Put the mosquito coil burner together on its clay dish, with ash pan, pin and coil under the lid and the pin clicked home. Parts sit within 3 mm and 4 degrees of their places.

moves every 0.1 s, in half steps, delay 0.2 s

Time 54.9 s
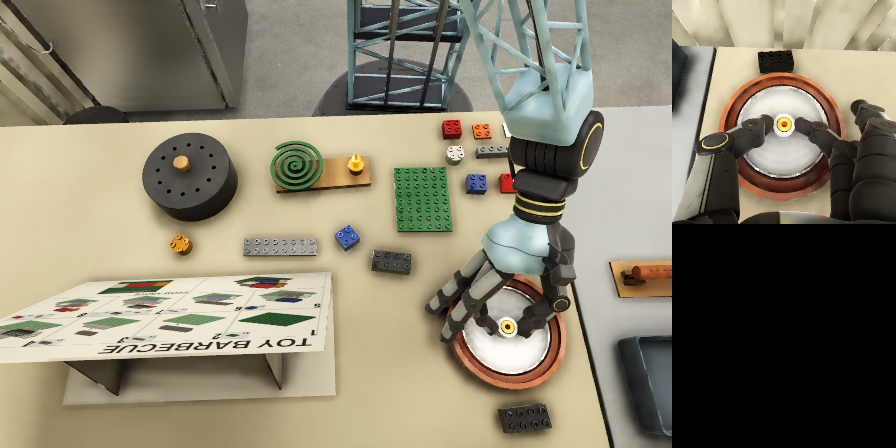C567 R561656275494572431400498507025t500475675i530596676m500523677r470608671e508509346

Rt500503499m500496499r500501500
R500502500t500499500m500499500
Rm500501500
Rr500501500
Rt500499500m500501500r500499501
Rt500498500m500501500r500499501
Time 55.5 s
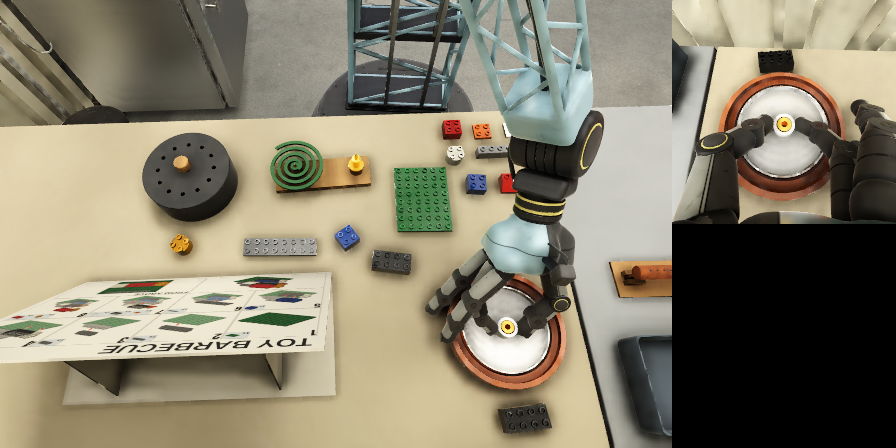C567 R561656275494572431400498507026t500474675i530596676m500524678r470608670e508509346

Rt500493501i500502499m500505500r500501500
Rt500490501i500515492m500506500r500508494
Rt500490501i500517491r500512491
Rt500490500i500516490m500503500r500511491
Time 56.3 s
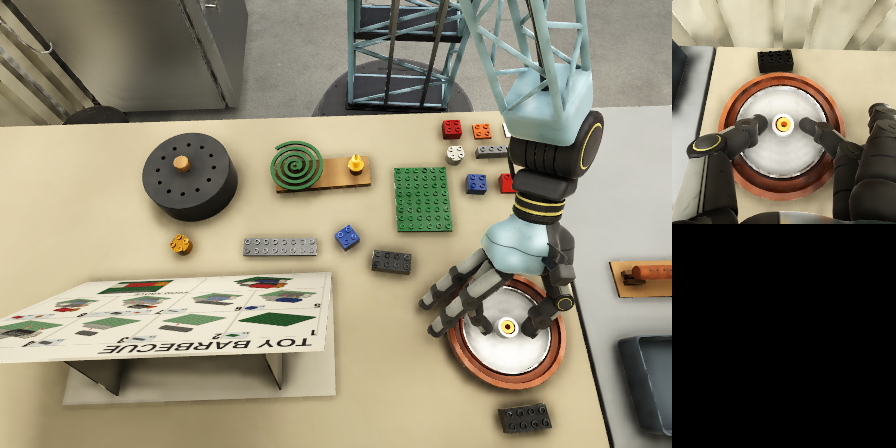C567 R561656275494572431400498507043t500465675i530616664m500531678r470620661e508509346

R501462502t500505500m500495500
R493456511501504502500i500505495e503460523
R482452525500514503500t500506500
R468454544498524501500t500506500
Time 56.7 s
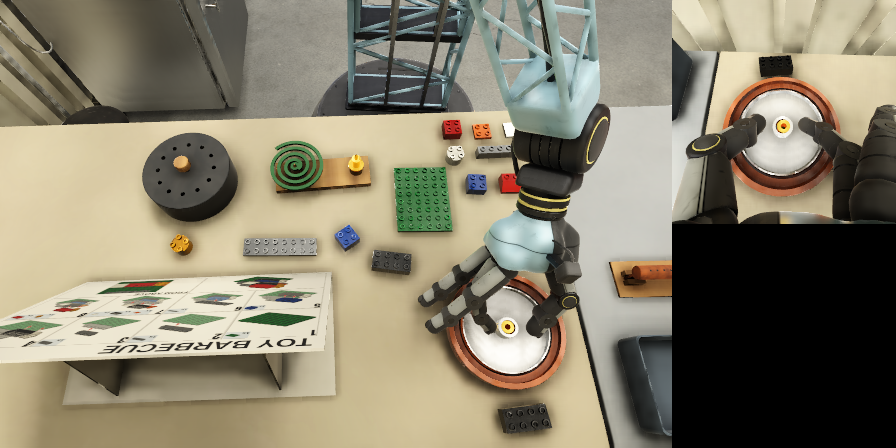C567 R561652275494572431400497506042t500464676i530620661m500529678r470622659e508505348

R460460558498532501500t500501500
R453466569498538501500t500506498i500504497m500490497r500501499
R451474573500540503500t500502500i500505495m500499500r500503497
R450480571500540503500t500505499i500504496m500495499r500502498
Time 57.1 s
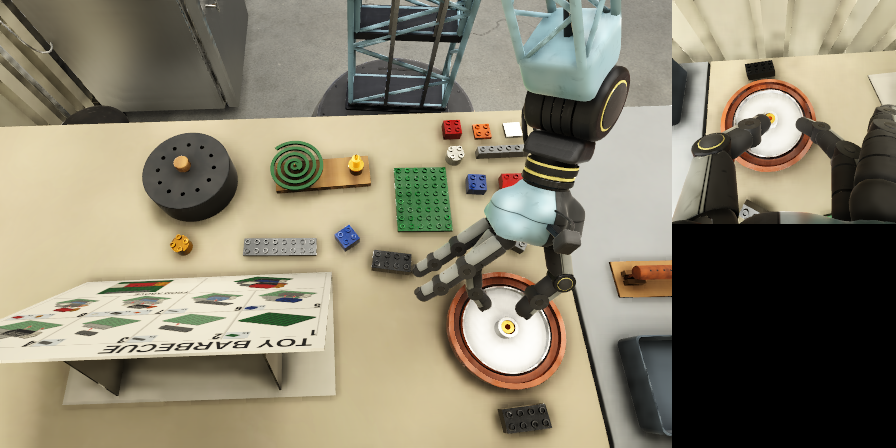C567 R555643283483572433402497521034t500469676i530619662m500526678r470622660e509496353

R448484573500540503500t500500501i500503497m500505502r500504496
R448488573500542503500r500505496
R448490573500542503500m500504501
R448490573500542503500r500503497
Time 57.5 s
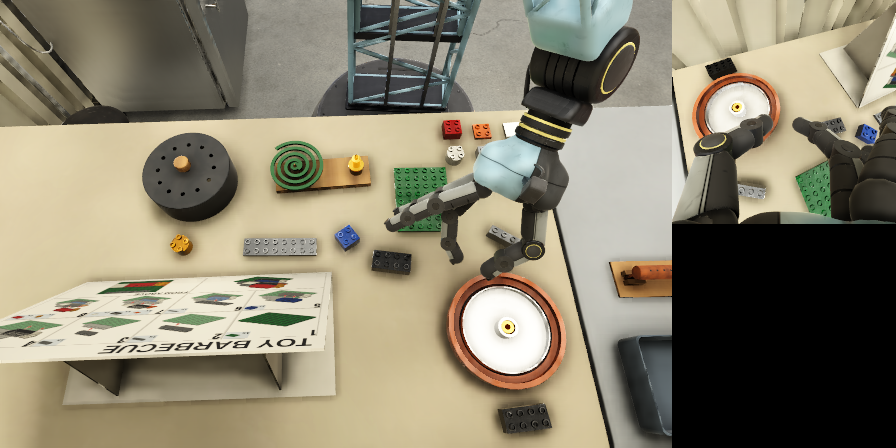C567 R545638298465571439411496546026t500473675i530623658m500522677r470621660e512490357

R447490571500542503500e498494507
R448494573500542503500
R448498570500540503500
R447498571500540503500
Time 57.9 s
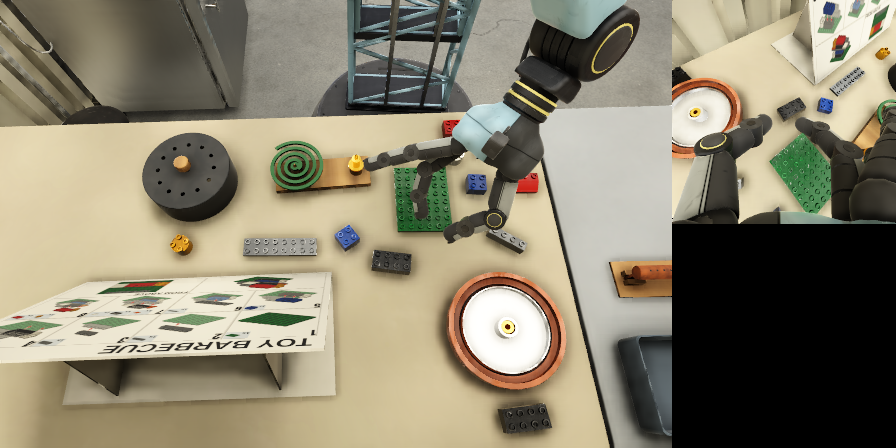C567 R535636311451571449425496566031t500472676i530624657m500526678r470625657e513487359

R447498571500542503500
R447500571501542502500
R447502571501542502500
R447504568500540503500e477506503
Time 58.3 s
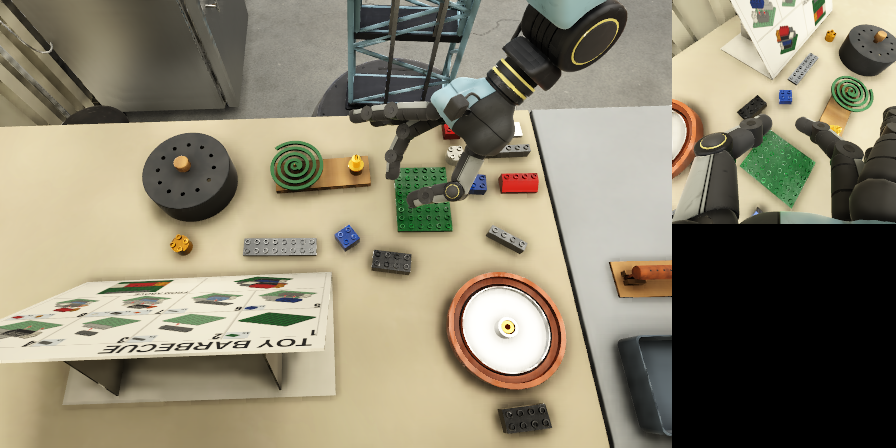C567 R524636325438570464446496584031t500472676i530624657m500526678r470625657e511486361

R451508563500538503500e474510500
R459512554500532503500e475512497
R469516541500524500500
R480516526500514500500
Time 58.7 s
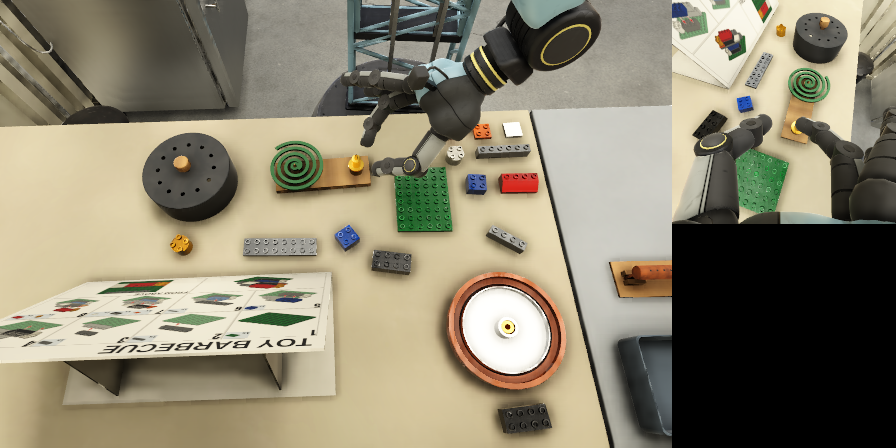C567 R512636341429569484475496597031t500472676i530624657m500526678r470625657e507487362

R490512510
R498506504501502502500
R502504499
hold
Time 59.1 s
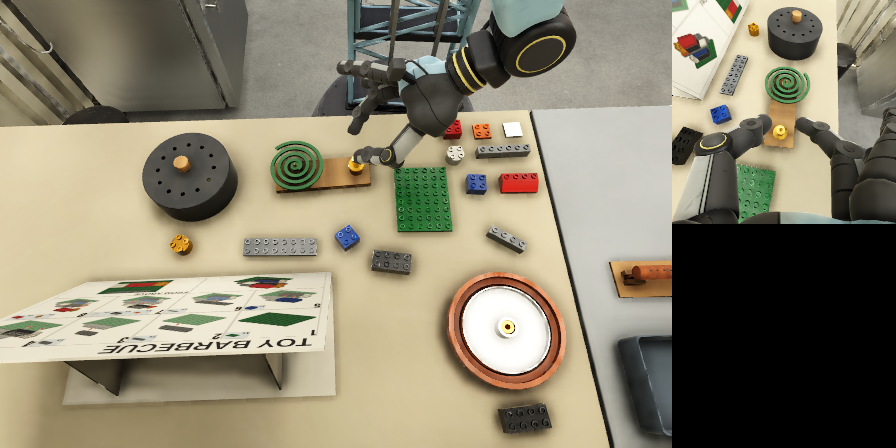C567 R507639347428569492486496599031t500472676i530624657m500526678r470625657e504489361

hold
hold
hold
R500506500
R498514501
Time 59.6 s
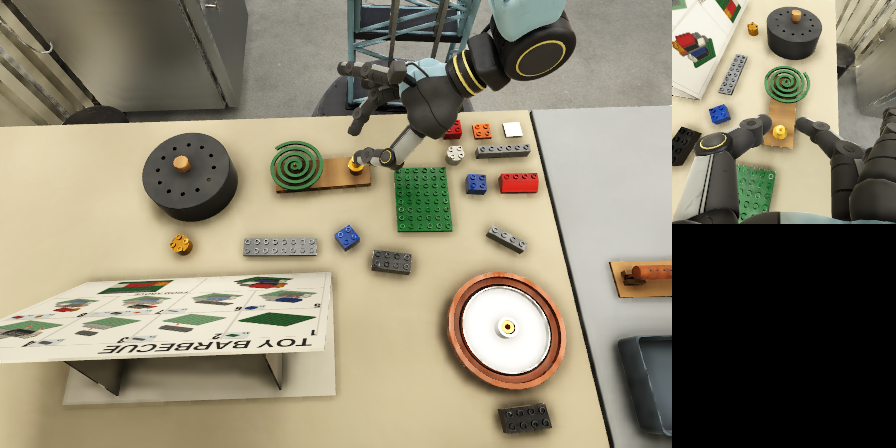C567 R508640347427568493486496599031t500472676i530624657m500526678r470625657e504490360

R496528498
R496538498
R497542497
R500538500
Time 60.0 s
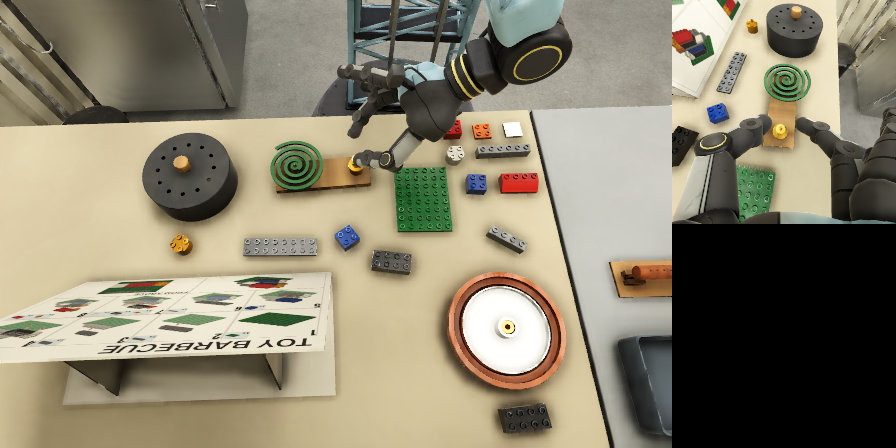C567 R507642347427568493486496599031t500472676i530624657m500526678r470625657e504493358

R500528500
R498520501
R500512500
R500508500
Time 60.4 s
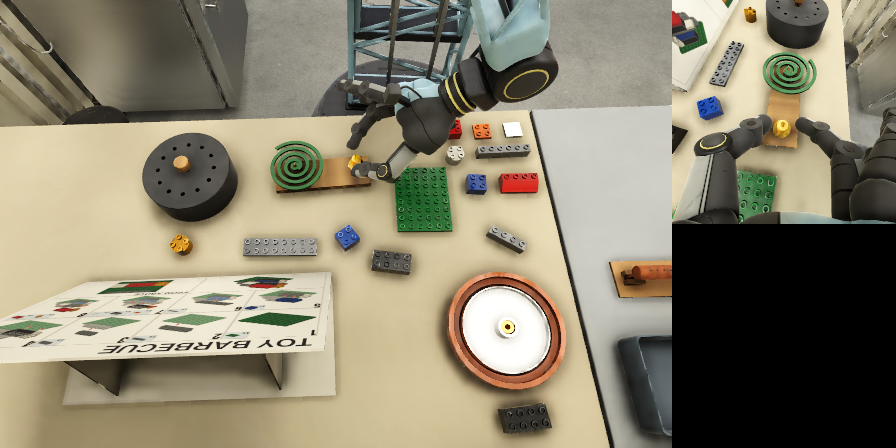C567 R507650347427568493487496599031t500472676i530624657m500526678r470625657e504500352

R500504500
R500502500
hold
hold
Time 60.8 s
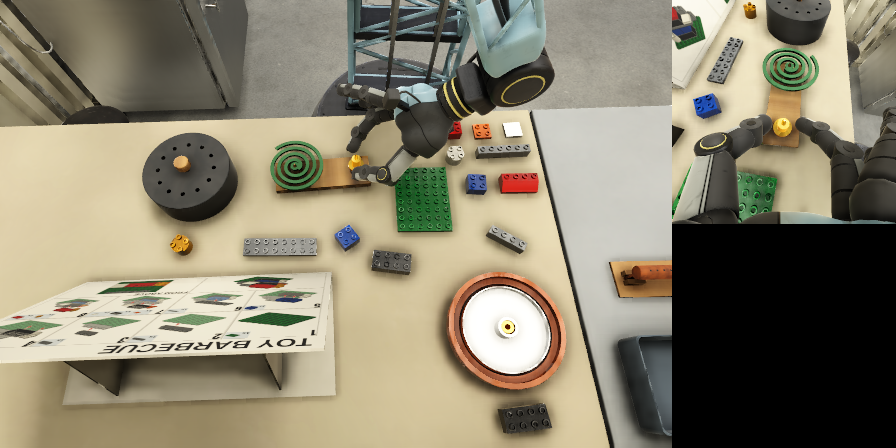C567 R507652347427568493486496599031t500472676i530624657m500526678r470625657e504502351

R500500500
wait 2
R500502500t500504500m500496500
R501502502t500506500m500495500
Rm500495500
Rt500506500m500495500
Rt500506500m500495500
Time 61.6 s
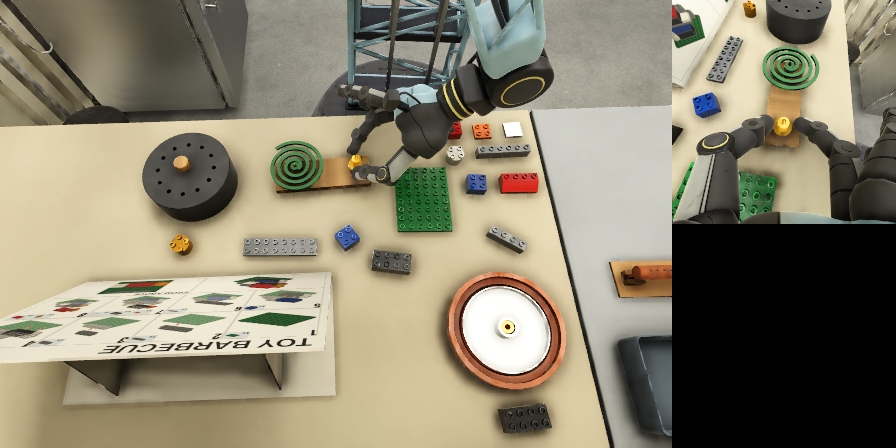C567 R507653347427568493486496599024t500475676i530624657m500523678r470625657e504502351

Rt500506500m500495500
Rt500506500m500495500
Rt500501500m500499500
Rt500509496i500497503m500486494r500497503
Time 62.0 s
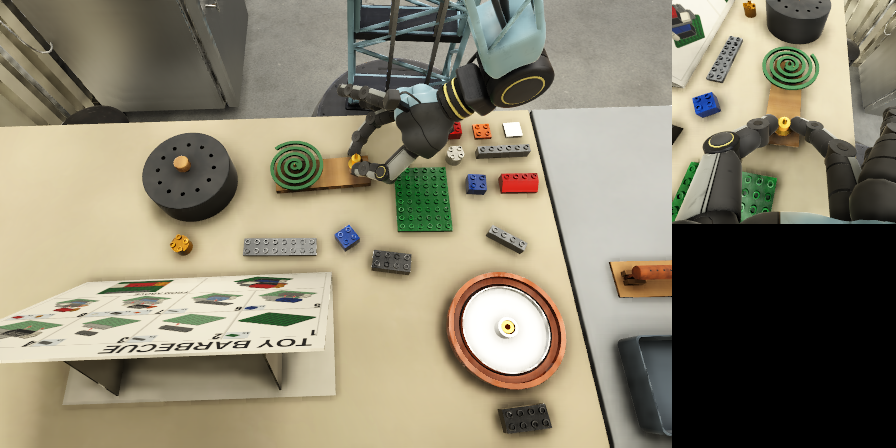C567 R507653347427568493486496599014t500480676i530624657m500518678r470625657e504502351

Rt500517492i500493506m500473487r500493506
Rt500523488i500493506m500465481r500493506
Ri500492506r500492506
Rt500522489i500492506r500492506
R500496500t500531483i500492506m500453469r500492506
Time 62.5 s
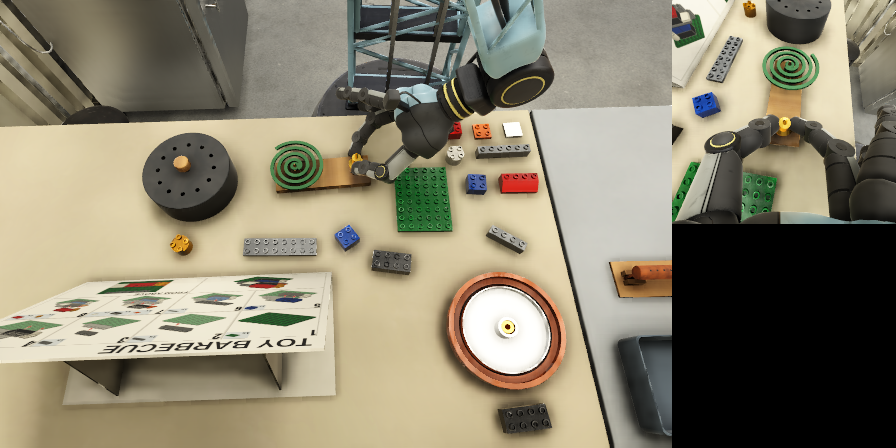C567 R507653347427568493486496599009t500483675i530619662m500516678r470619662e504502351

R500486500t500535479i500492505m500448463r500492505
R502474499t500536479i500492505m500447462r500492505e495478517
R503464495500498500500i500492505r500492505
R512464483500492500500i500492505r500492505
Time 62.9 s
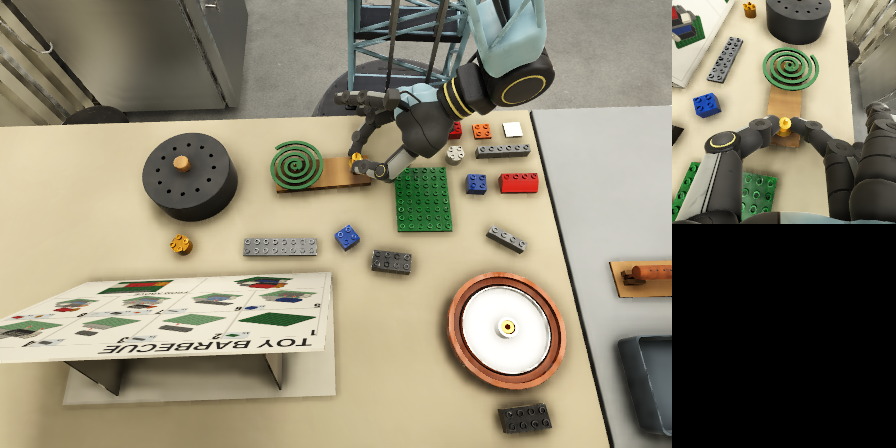C567 R507652347427568493486496599009t500484675i530611668m500516677r470611668e504501351

R526468466500482500500
R543476448500472500500
R553480435500464500500
R558484428500462500500
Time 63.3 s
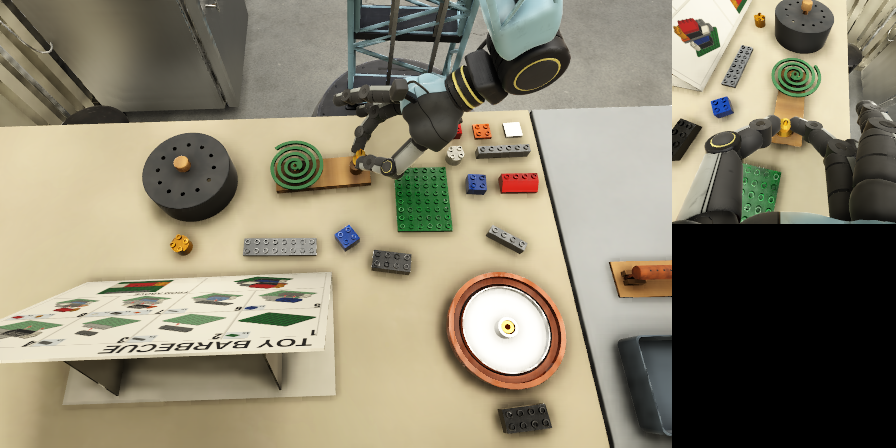C567 R510645344428569489481496598008t500485675i530601674m500516677r470601674e506495355

R558488425500460500500e523494497
R558490422499460498500e517498496
R557494424499458498500
R557494424499458498500
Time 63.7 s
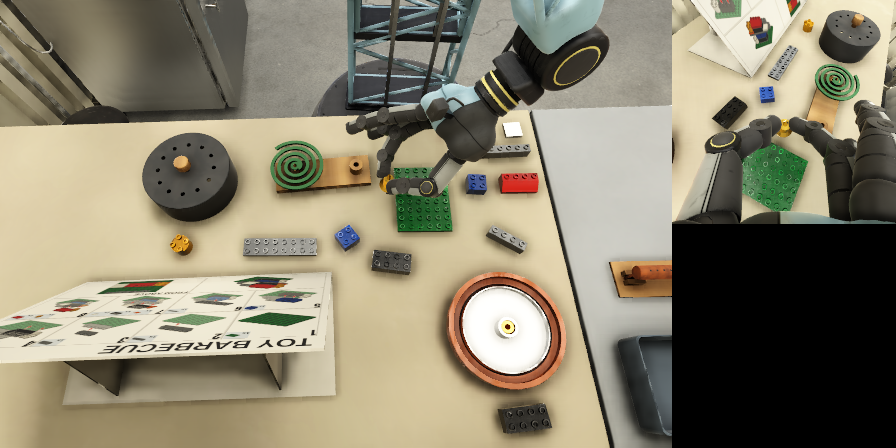C567 R521641329433569471456495590008t500485675i530599675m500516677r470600675e512492355

R558496425500460500500
R557496424497460500500
R557498424499458498500
R557500424499458498500
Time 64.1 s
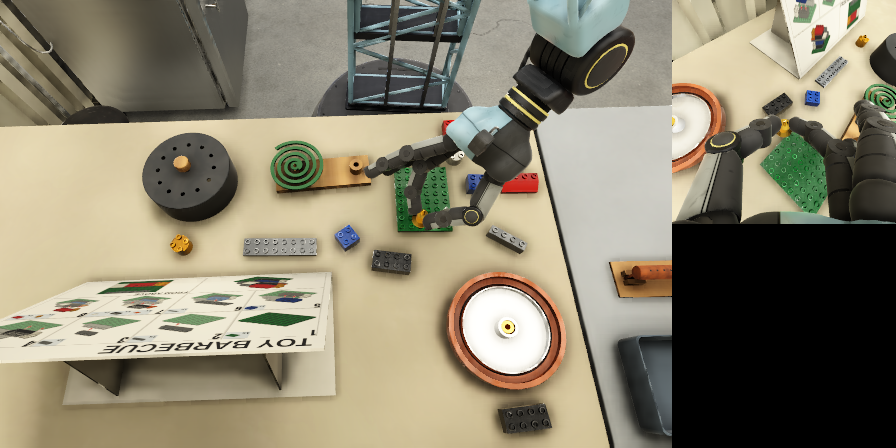C567 R533640313444569454433495574008t500485675i530599675m500516677r470600675e516492354

R555500425499460498500e495508497
R557504424499460498500e491512495
R554506423500458500500e489512493
R554506426500460500500
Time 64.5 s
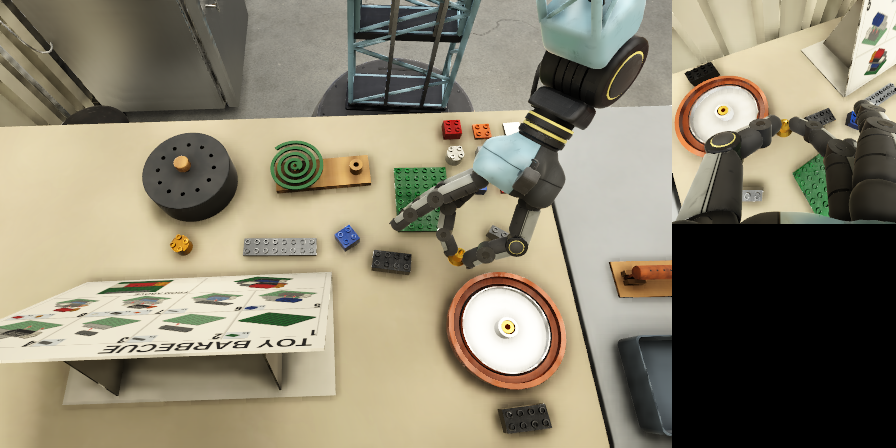C567 R543640299457569441417495555008t500485675i530599675m500516677r470600675e517493354

R550510431499462498500
R540514442500468497500
R530516455499476498500
R519516472499484498500
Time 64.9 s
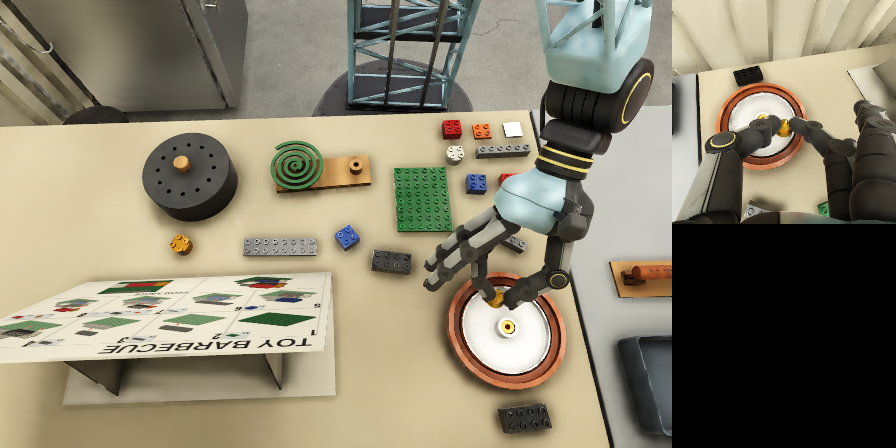C567 R557641282476568431404495528008t500485675i530599675m500516677r470600675e516496352

R508514488t500534480m500446461r500499500
R500506497
R500502500
Rr500498501
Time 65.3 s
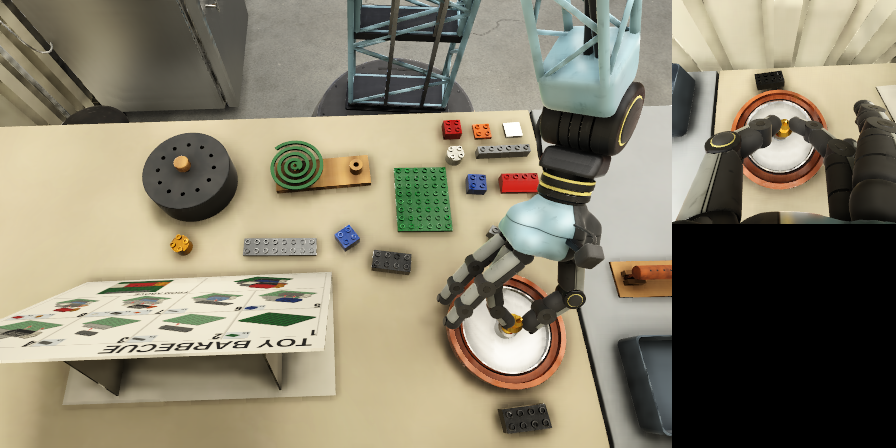C567 R561644276485568429401495516008t500485675i530599675m500516677r470599675e515499349

hold
R498500501
hold
hold
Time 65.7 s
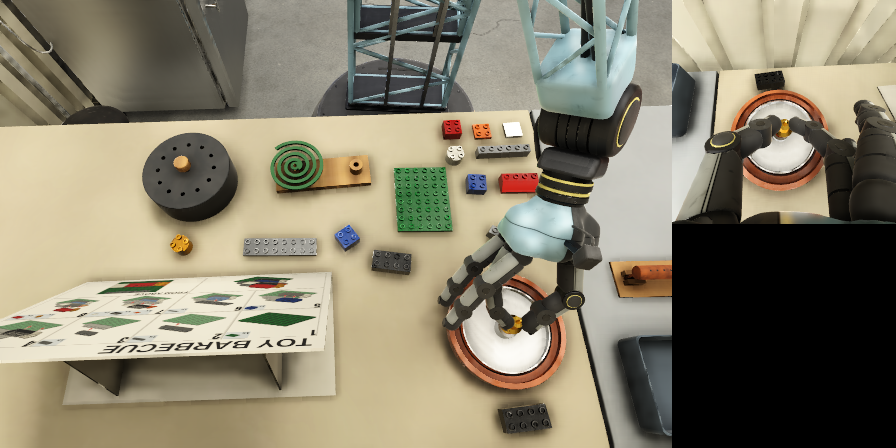C567 R561645276486568428401496516008t500485675i530599675m500516677r470597676e515500349

hold
R500506500
R500512500
R500514500
R500512500
R500510500
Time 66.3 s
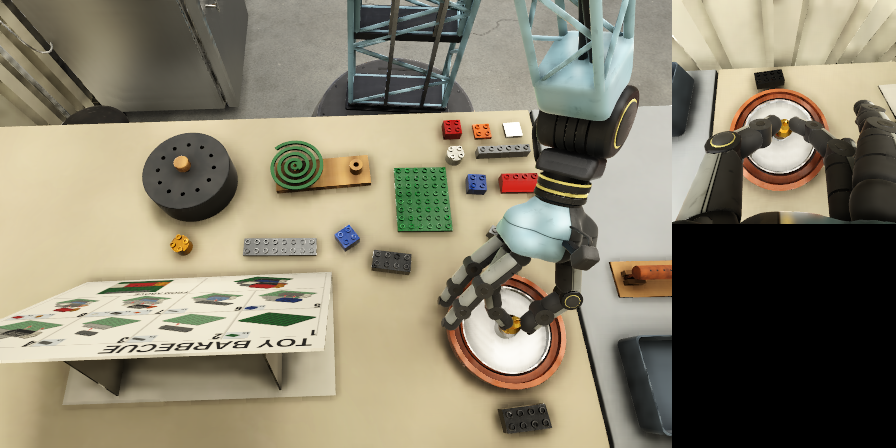C567 R561646276486568429401496516008t500485675i530599675m500516677r470596676e514501349

R500514500
R500518500
R498520501
Rt500535479m500447462r500499500
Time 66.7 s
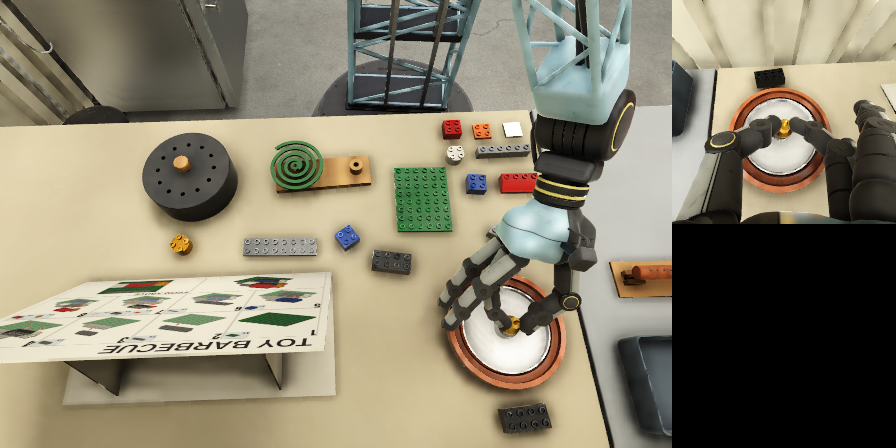C567 R561647275485568428401496516008t500485674i530599675m500516677r470596676e515502348

hold
hold
R498514501
R498508501
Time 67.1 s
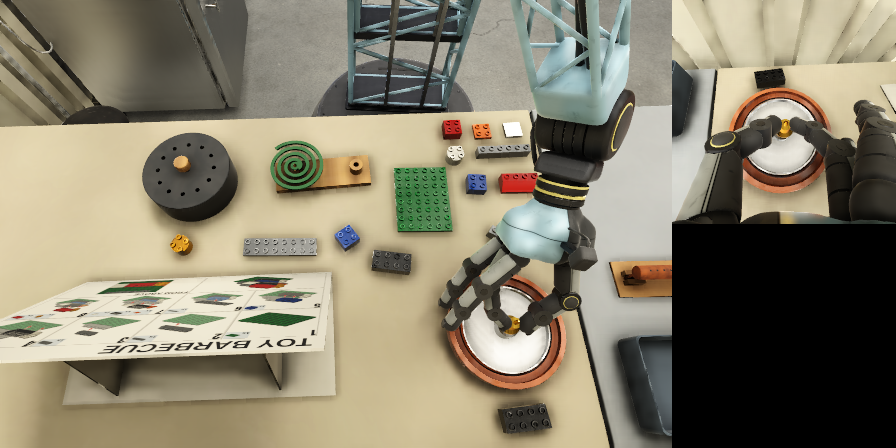C567 R561647275485567428401496516008t500485674i530599675m500516677r470595676e515502347

R499502498
R499498498
R502498499
R503500497
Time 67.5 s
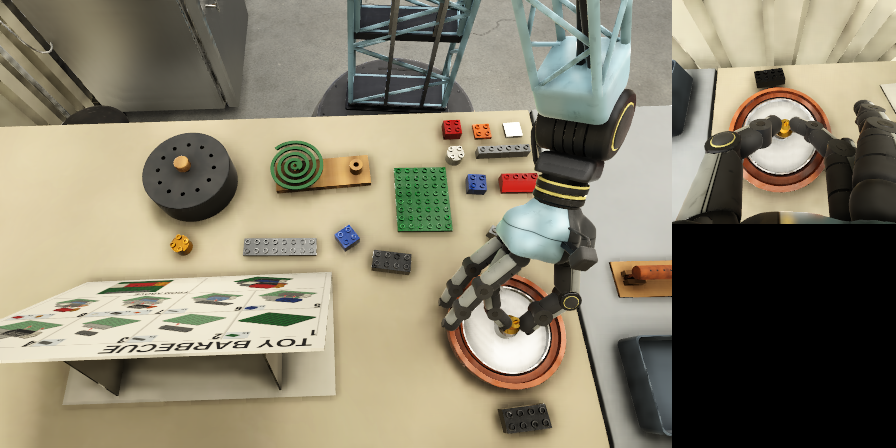C567 R561647276485568428401496516008t500485674i530599675m500516677r470595676e515502348

R503504497
R502508499
R500508500
R500510500
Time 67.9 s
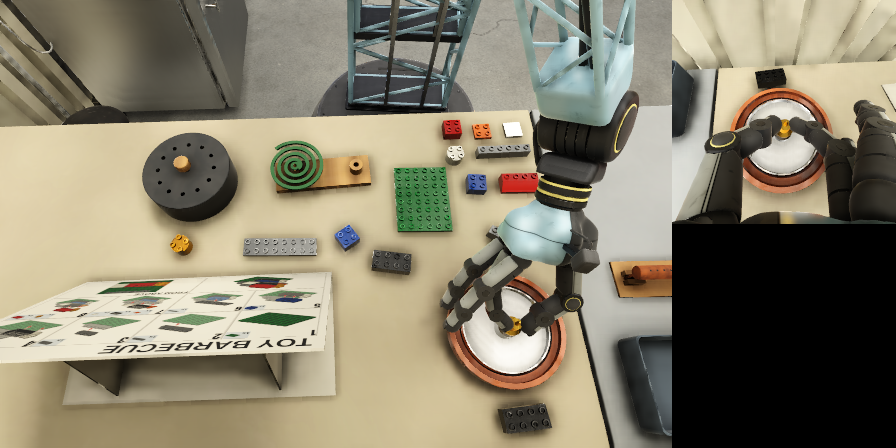C567 R562647275486568428401496516008t500485674i530599675m500516677r470595676e515502348

R500510500
R500510500
R500508500
hold
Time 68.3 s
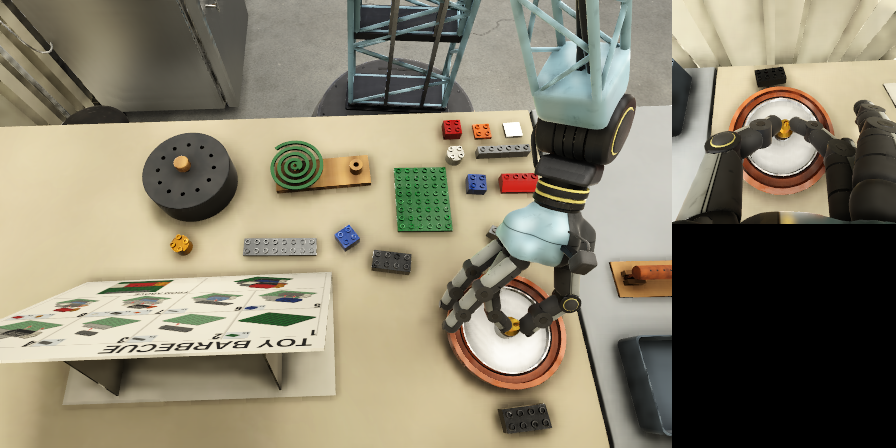C567 R562649275485568428401496516008t500485674i530599675m500516677r470595676e515503347

hold
hold
R500510500
R500514500
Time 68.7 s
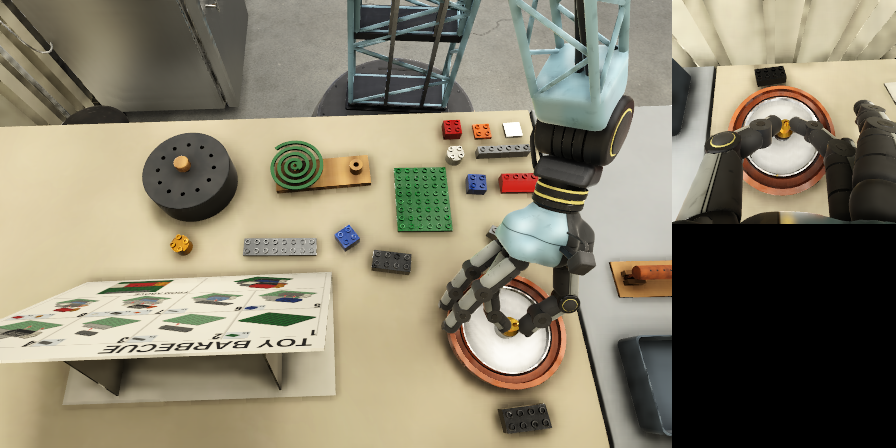C567 R562649275485568428401496516008t500485674i530599675m500516677r470595676e515503347

R501518502
R501522502
R500526500
R500524500
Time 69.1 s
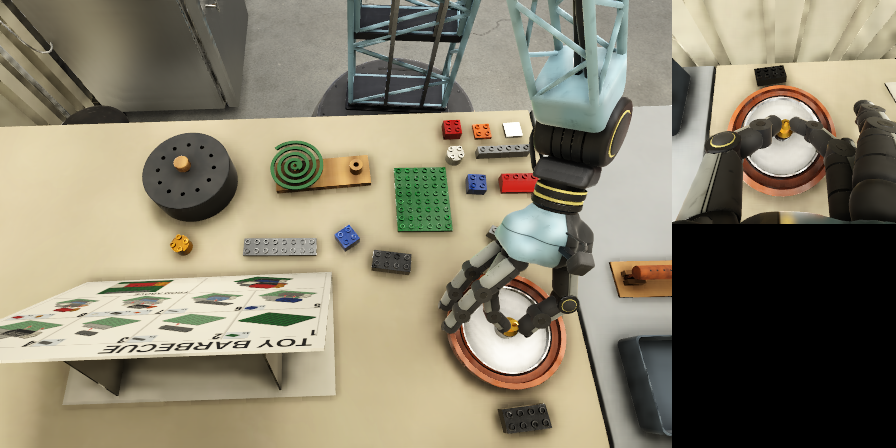C567 R562650275485568428401496516008t500485674i530599675m500516677r470595676e515504346

R499528498
R499532498
hold
hold
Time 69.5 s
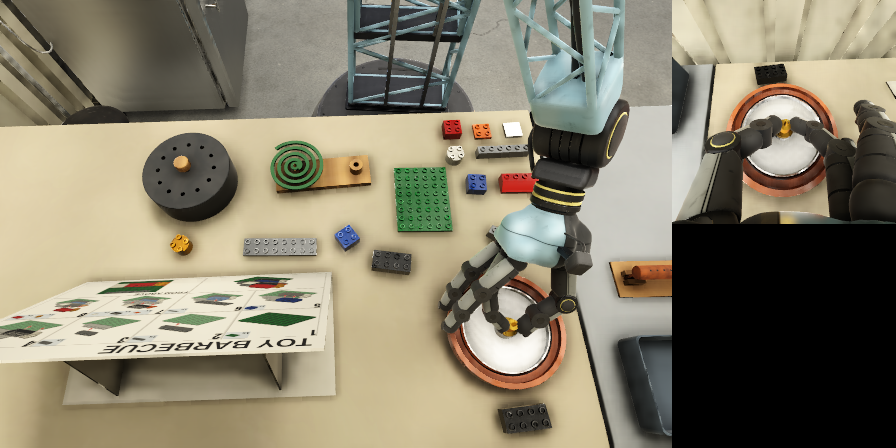C567 R562651275485567428401496516008t500486674i530599675m500517677r470596676e515506345

hold
R497522500
R497516500
R497512500
R497506500
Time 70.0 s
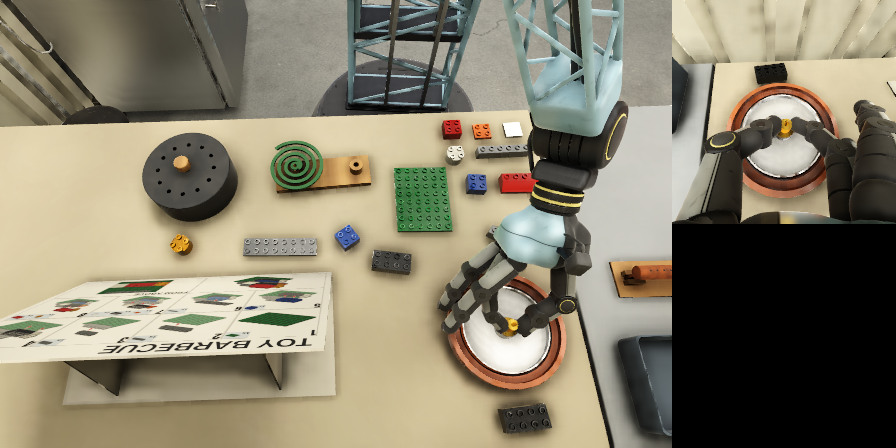C567 R562651275485567428401496516008t500486673i530599675m500517677r470596676e515506345

R497500500
R499496498
hold
hold
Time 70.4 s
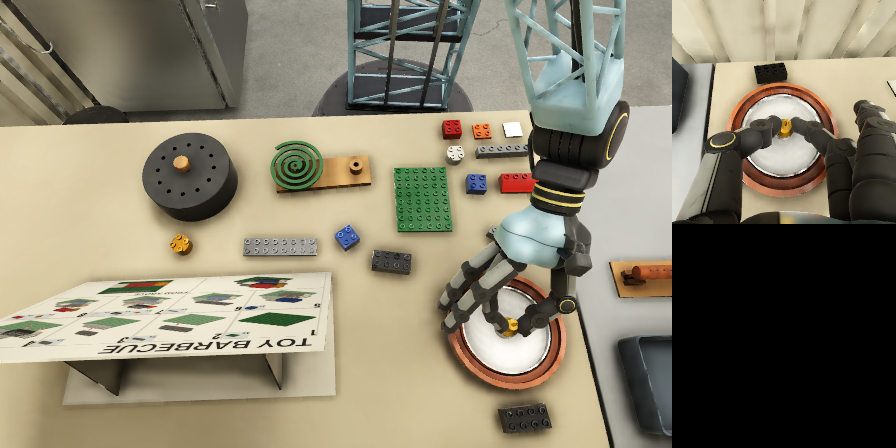C567 R562651275485568428401496516008t500486674i530599675m500517677r470596676e515505345

hold
R500500500t500526486m500456474r500499500
Rt500509496m500483494
Rt500499500m500499500r500501500
R498502501m500501500r500501500
hold
Rt500500499m500500499
